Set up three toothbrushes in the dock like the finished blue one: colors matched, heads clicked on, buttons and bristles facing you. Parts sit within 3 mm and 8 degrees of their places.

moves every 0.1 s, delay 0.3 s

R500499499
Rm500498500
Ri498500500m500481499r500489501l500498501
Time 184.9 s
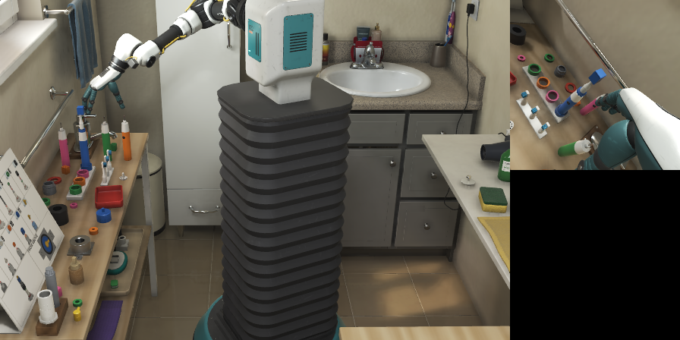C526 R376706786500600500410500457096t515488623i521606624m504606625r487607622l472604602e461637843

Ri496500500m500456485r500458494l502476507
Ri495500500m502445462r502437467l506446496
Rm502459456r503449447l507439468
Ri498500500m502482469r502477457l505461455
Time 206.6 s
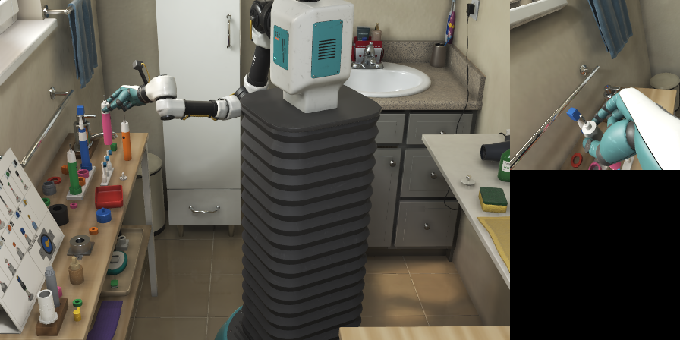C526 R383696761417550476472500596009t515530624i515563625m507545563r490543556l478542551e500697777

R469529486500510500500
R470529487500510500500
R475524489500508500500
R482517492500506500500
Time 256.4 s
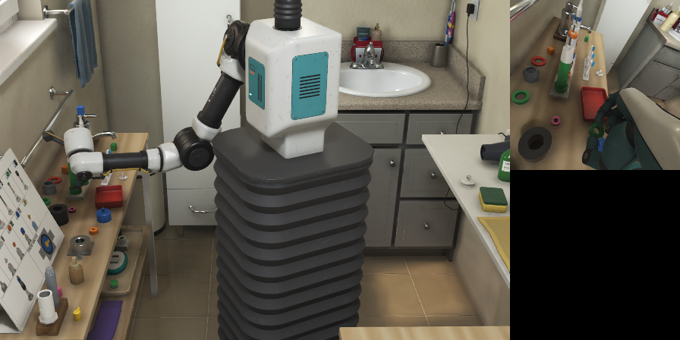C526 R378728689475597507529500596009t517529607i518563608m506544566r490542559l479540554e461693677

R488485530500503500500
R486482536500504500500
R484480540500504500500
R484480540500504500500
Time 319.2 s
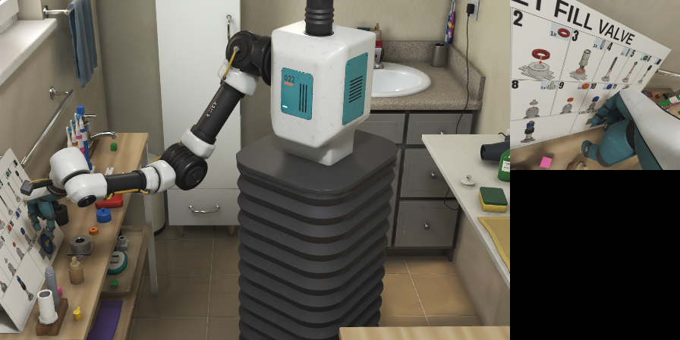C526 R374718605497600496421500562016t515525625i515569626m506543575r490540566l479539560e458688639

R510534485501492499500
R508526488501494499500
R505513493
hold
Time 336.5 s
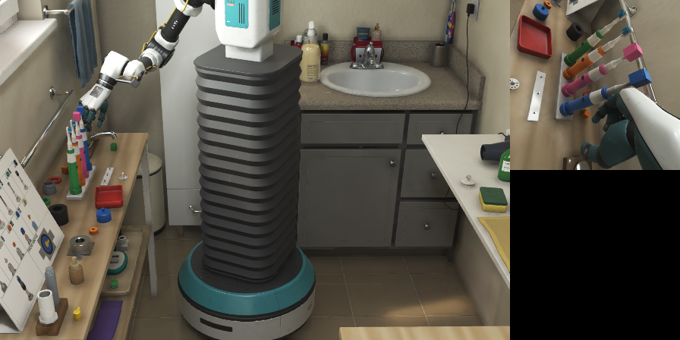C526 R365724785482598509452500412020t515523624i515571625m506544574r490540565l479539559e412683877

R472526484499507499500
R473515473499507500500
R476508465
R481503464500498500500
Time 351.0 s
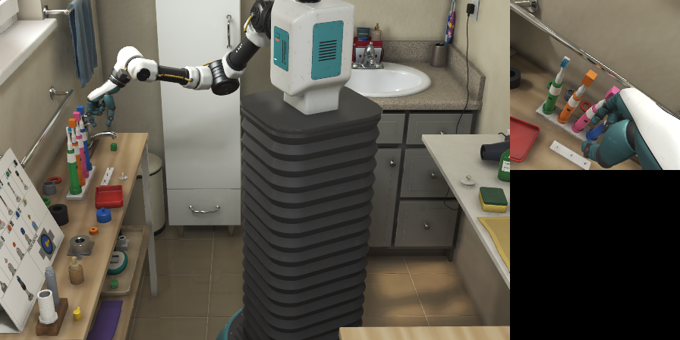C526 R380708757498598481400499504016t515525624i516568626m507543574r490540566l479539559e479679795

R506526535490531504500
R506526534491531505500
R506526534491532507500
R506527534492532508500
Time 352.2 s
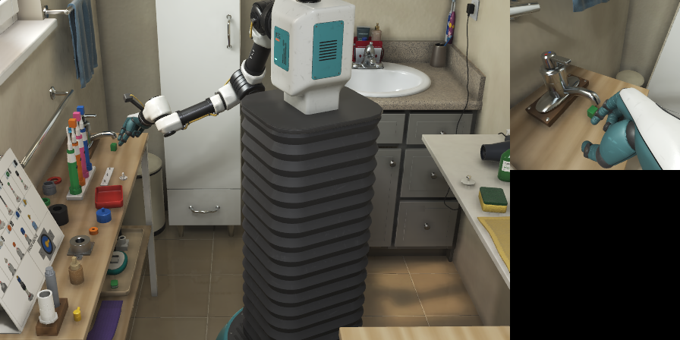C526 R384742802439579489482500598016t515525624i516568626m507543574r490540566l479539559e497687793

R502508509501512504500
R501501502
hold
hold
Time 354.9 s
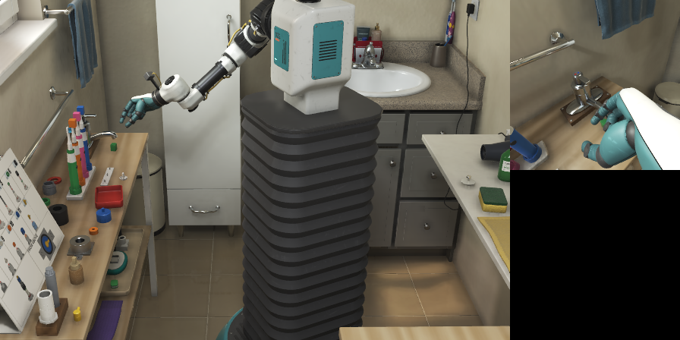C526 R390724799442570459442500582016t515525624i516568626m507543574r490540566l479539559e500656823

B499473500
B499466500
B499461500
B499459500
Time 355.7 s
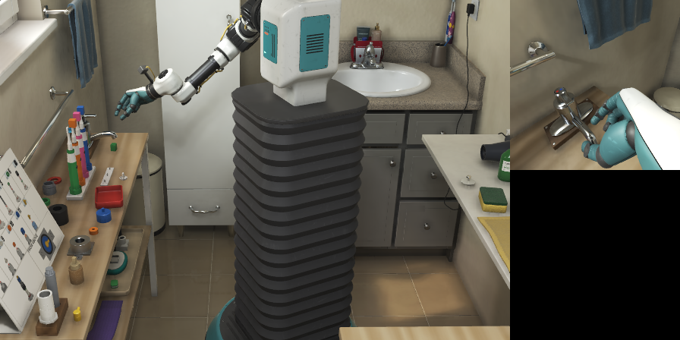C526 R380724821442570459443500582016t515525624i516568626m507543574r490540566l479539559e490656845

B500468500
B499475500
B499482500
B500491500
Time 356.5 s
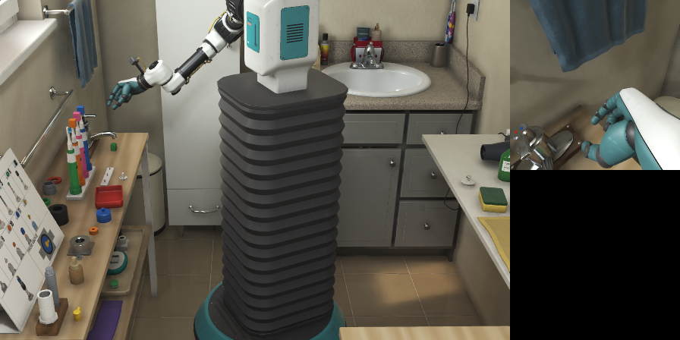C526 R371724842442570459443500582016t515525624i516568626m507543574r490540566l479539559e481656865

hold
hold
hold
hold
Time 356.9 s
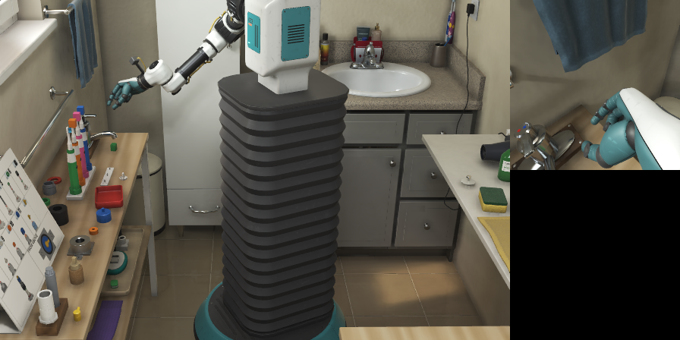C526 R371723841442570459442500582016t515525624i516568626m507543574r490540566l479539559e481656864

hold
R495506496501494499500
R491514494502487498500
R490516493502486498500
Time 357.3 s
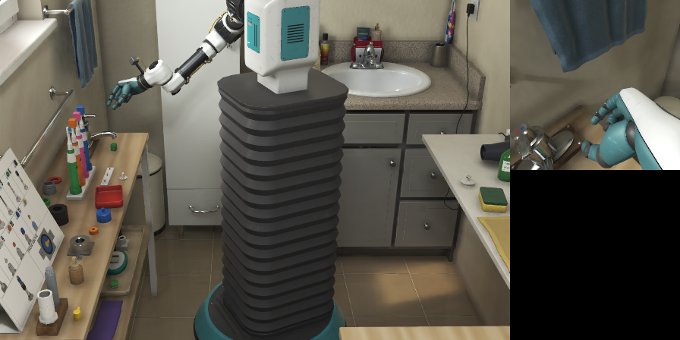C526 R371724842442570459443500582016t515525624i516568626m507543574r490540566l479539559e481656864

R491513493501488498500
R492512493501489498500
R492511494502489499500
R493511494502488499500
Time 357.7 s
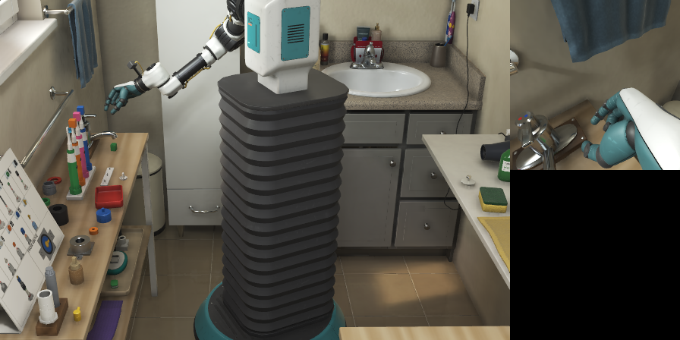C526 R368729840450572453431500573016t515525624i516568626m507543574r490540566l479539559e481664860

R495512493503488499500
R497514492504488498500
R498514492504488498500
R499514491503487498500
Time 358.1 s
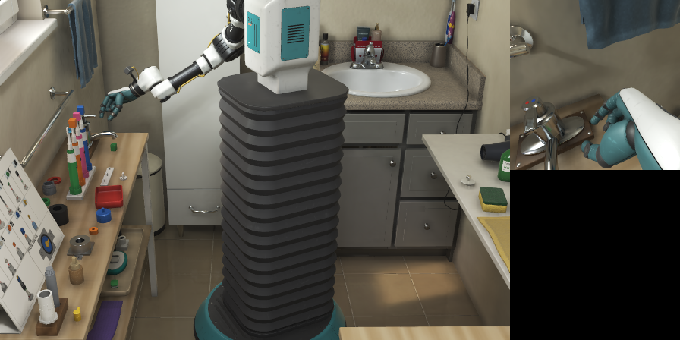C526 R365734837460574446420501560016t515525624i516568626m507543574r490540566l479539559e479671854

R503514491502487499500
R509511490500489500500
R514510491498490501500
R515510491498490501500
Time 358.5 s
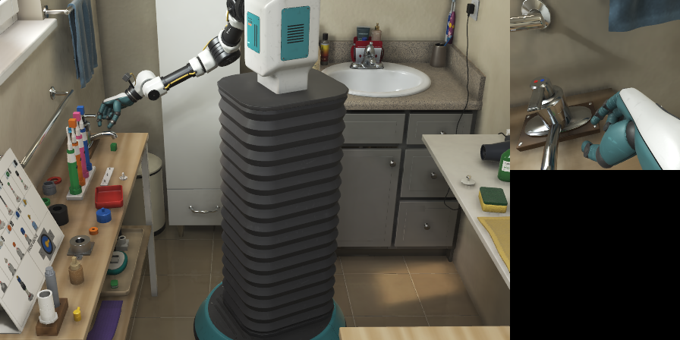C526 R364741834471577443411500545016t515525624i516568626m507543574r490540566l479539559e474674850

R515510491497490501500
R516509490496489500500
R516508489495489501500
R512504491496492501500
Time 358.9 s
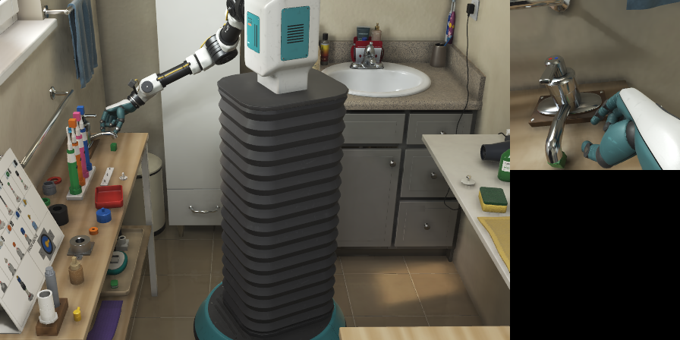C526 R369748830481575437404500529016t515525624i516568626m507543574r490540566l479539559e472671851

hold
R501498498500499500500
hold
hold
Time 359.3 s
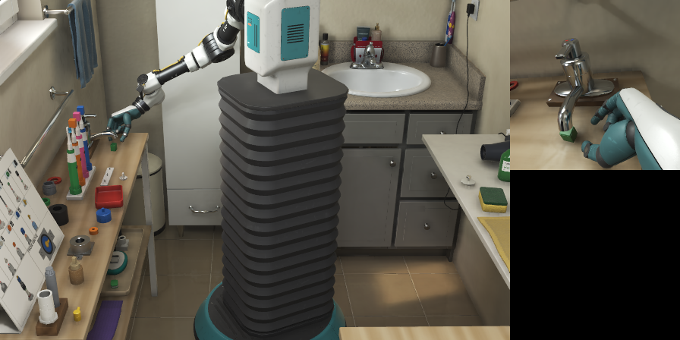C526 R375751827488571430401500517016t515525624i516568626m507543574r490540566l479539559e470671851

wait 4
R501498498
hold
hold
R501498500502503499500
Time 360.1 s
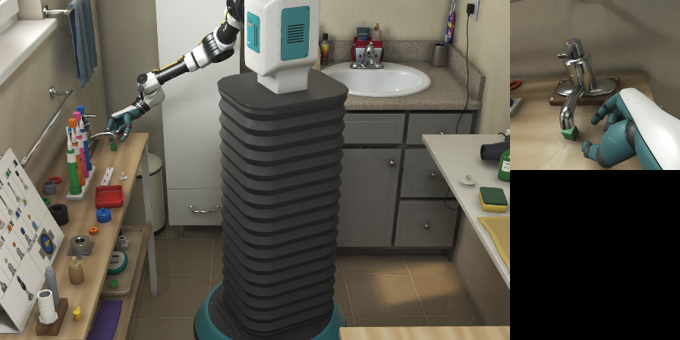C526 R375751826488571430401500516016t515525624i516568626m507543574r490540566l479539559e470671851

R501496500503507499500
R502496501503508499500
R502495500502508500500
R501493498502508500500
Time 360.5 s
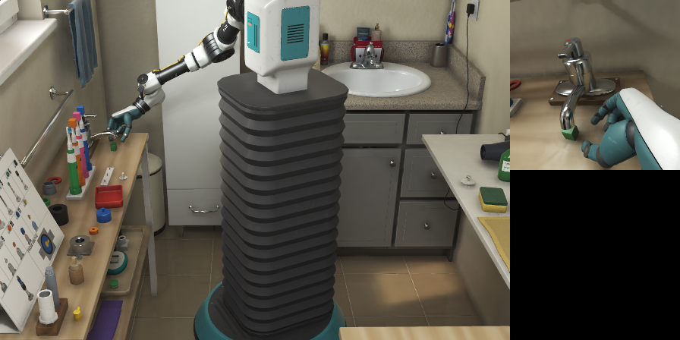C526 R375751827487572432402501519016t515525624i516568626m507543574r490540566l479539559e472670852

R500493497502508500500
R500493497501507500500
R501494498501507500500
R501494498502507500500
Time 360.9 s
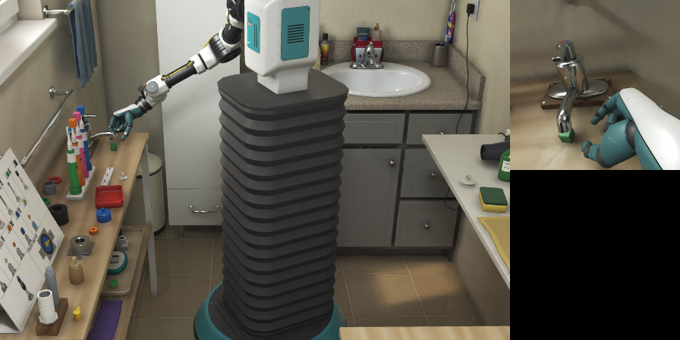C526 R375750827480574436405500530016t515525624i516568626m507543574r490540566l479539559e479673852

R501494498502508499500
R501494498502508499500
R502495499502507500500
R502495499501507500500
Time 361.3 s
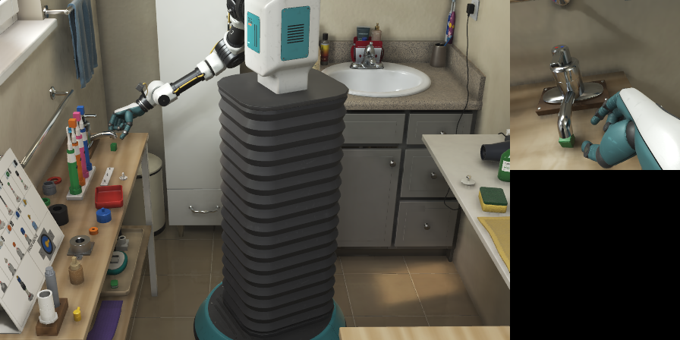C526 R375748827475575439408500539016t515525624i516568626m507543574r490540566l479539559e482676851

R502496500501510499500
R503497500502514499500
R504498500502517499500
R506500500501519499500
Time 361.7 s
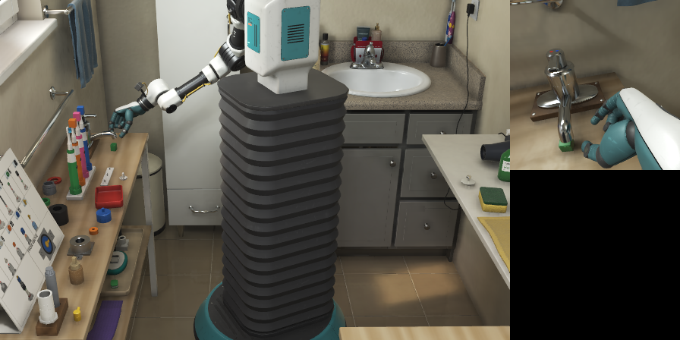C526 R375746828468577445413500550016t515525624i516568626m507543574r490540566l479539559e486678849

R509506501501524500500
R512512500500529501500
R513513493499532503500
R513511485498533504500
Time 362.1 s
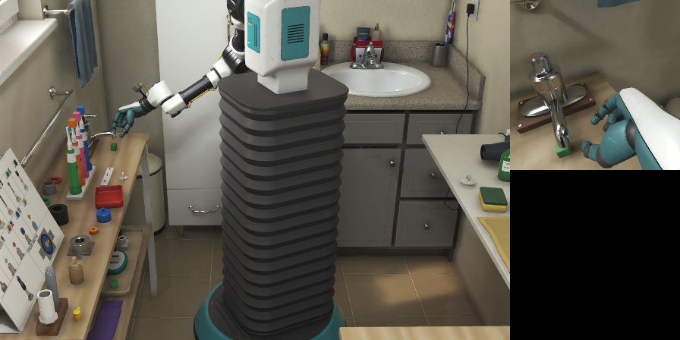C526 R377747829457579457430500571016t515525624i516568626m507543574r490540566l479539559e490682845

R511505475498532505500
R509500467499530506500
R507498466499526506500
R506497472500520505500
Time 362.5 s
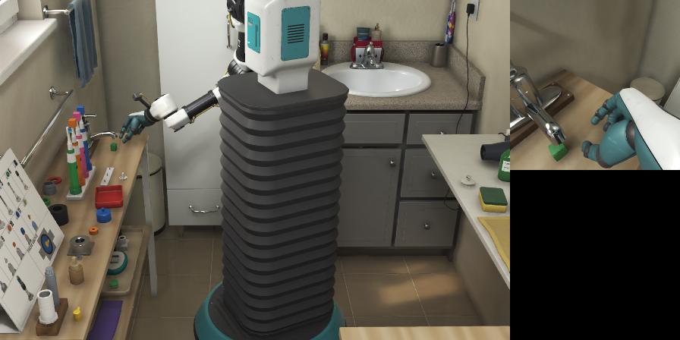C526 R382752826438576481470500595016t515525624i516568626m507543574r490540566l479539559e494694826

R503497484500511503500
hold
hold
hold
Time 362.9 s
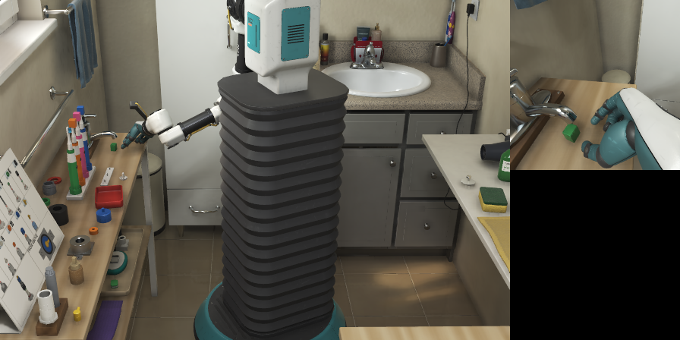C526 R385751815429571502502500600016t515525624i516568626m507543574r490540566l479539559e492700809

hold
hold
R499492502500492498500
R497484506500484497500
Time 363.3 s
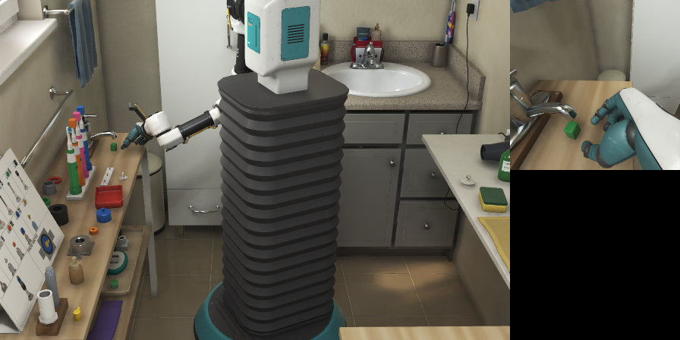C526 R385751814429570504505500600016t515525624i516568626m507543574r490540566l479539559e492700807

R495476509501476496500
R493472510501471495500
R492473510501469495500
R492477510502468496500
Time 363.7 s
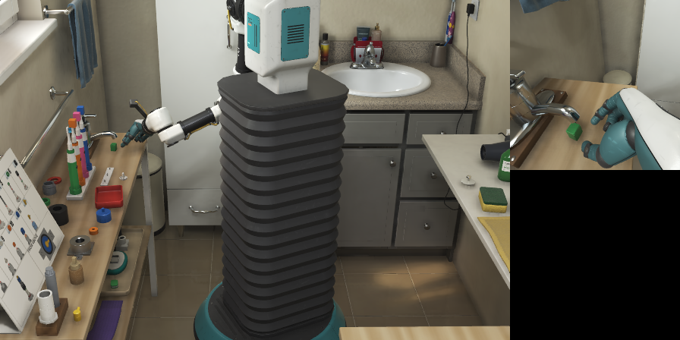C526 R384747815431572493489500599016t515525624i516568626m507543574r490540566l479539559e495697818

R492488510502467497500
R493498509501468498500
R494507509499472500500
R494513509498475501500
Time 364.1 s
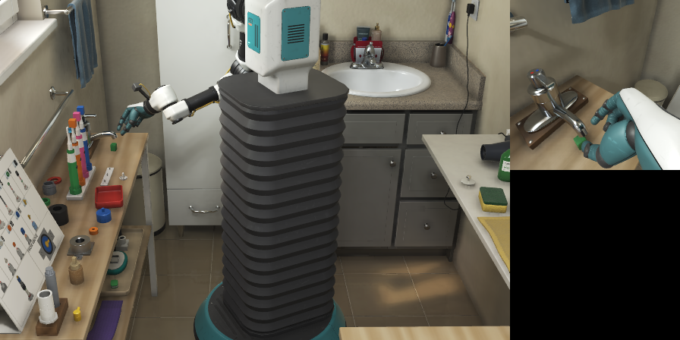C526 R381737819447577466445500584016t515525624i516568626m507543574r490540566l479539559e494683844

R495515507498479501500
R495509504499486501500
R497505503499491501500
R498503502499494501500
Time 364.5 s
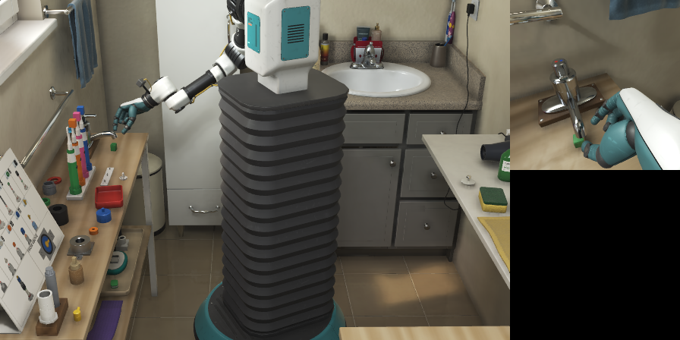C526 R379742823465577446417501555016t515525624i516568626m507543574r490540566l479539559e489676852

R498504502500494500500
R498504501500494500500
R498503501499494500500
R498503501499494500500
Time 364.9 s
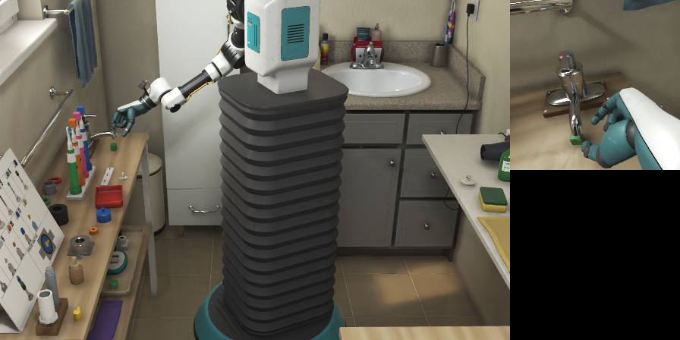C526 R378744824471575441410500544016t515525624i516568626m507543574r490540566l479539559e487676851

R499504502500494500500
R499504502500494500500
R499504501499494500500
R499505501499493499500
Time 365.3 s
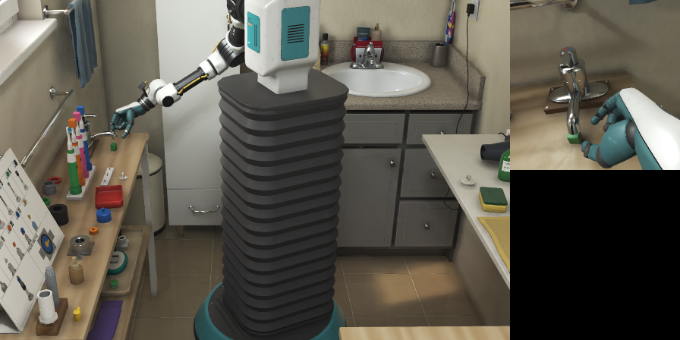C526 R377747825477574437406501535016t515525624i516568626m507543574r490540566l479539559e482674853

R498504500499493500500
R496501499499493501500
R497502499499493500500
R497502499498493500500
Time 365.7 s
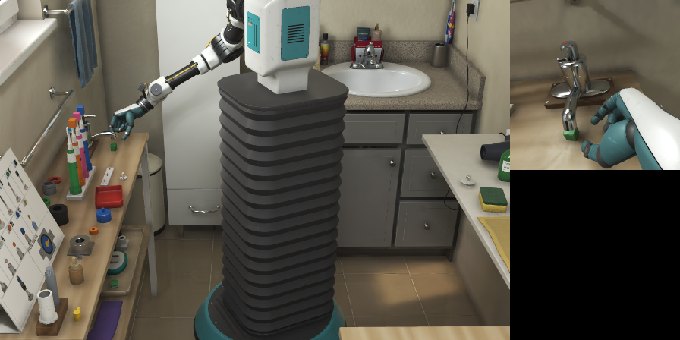C526 R377750827483573434403501526016t515525624i516568626m507543574r490540566l479539559e475670854

R498500498498495501500
hold
hold
R501498499
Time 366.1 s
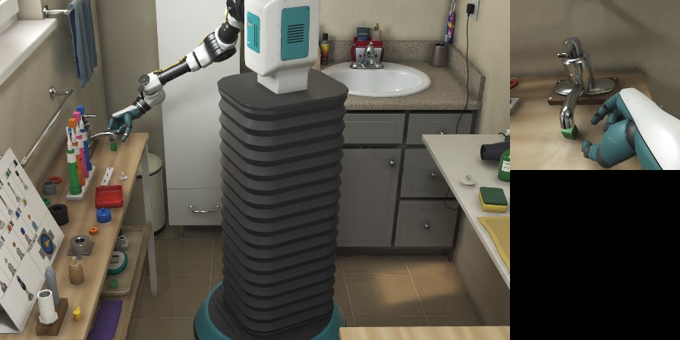C526 R375751827489571431402501517016t515525624i516568626m507543574r490540566l479539559e470671852

R500498498
R499498488500499500500
R497499476
R497502473500499500500
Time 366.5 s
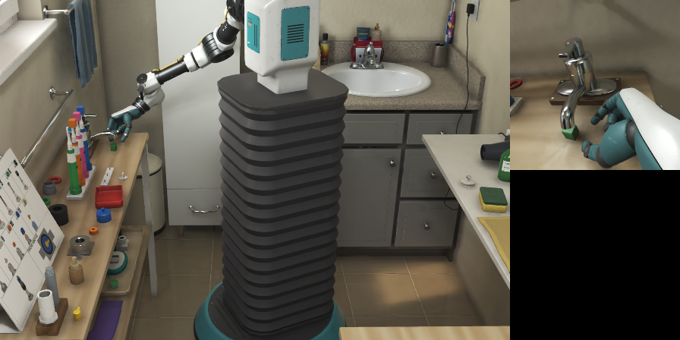C526 R375751826489571430401500515016t515525624i516568626m507543574r490540566l479539559e469671851

R497504477501499500500
R498503486
R499500494
R501498499500500500500
